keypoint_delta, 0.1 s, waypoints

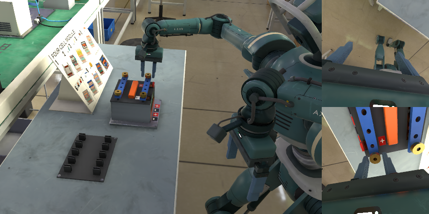R -27 670 1219, -3 100 2, -100 -3 8, 34. L 191 494 483, 0 100 0, -17 0 98, 110. Base. Camera 824, 2 57 82, 100 -4 0

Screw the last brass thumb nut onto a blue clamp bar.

R500500500483500544518502454 L500500500 B500500500
